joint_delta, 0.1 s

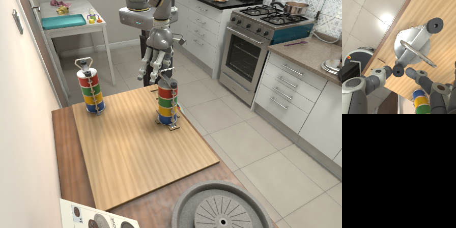R joints -42 42 14 80 -30 70 34, 463 501 258, 0 0 -100, 100 9 0, 28, tips 0 -27 175, 30 117 164, 0 24 178, -30 112 167. Torso joints 855. Base. Camera 1110 1019 701, -62 -45 -64, -59 80 1

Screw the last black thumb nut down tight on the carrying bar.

R529505546501463505287502t500499500i500507494m500501500r500507495 B500500500
